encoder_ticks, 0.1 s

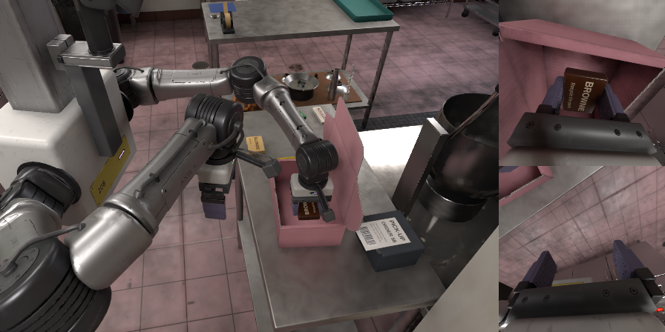R joints 126 41 -98 114 121 -93 72, 413 -153 274, 0 0 -100, 0 -100 0, 94. L joints 98 9 -101 70 100 -85 -19, 599 0 79, -1 3 -100, -98 -19 0, 55. Torso joints 239. Base. Camera 530 -600 778, -10 72 -69, 99 14 0
3481,2510,932,3346,3423,987,2870,94,3164,2146,897,2846,3188,1077,1833,55,239,0,0,2048

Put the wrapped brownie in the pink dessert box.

3481,2509,932,3344,3424,986,2870,94,3136,2142,870,2845,3174,1116,1834,52,238,0,0,2048
